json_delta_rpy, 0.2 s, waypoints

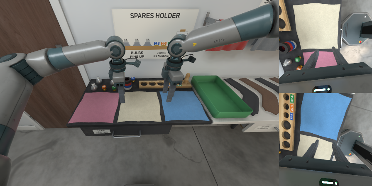R 561 -148 925, -1 0 -100, -99 -12 1, 60. L 558 93 919, -1 0 -100, -99 -12 1, 60. Base. Head 0 42. Camera 139 0 1325, 74 0 -67, 0 -100 0

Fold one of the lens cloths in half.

{"right": {"position": {"x": 10.0, "y": 20.0, "z": -30.0}, "rotation": {"roll": 0.3, "pitch": -0.1, "yaw": -2.9}}, "left": {"position": {"x": 20.0, "y": 0.0, "z": -20.0}, "rotation": {"roll": 0.0, "pitch": -0.1, "yaw": -2.9}, "grip": 0.46}, "base": {"forward": -0.5, "left": -0.3, "turn_left": 0.0}}
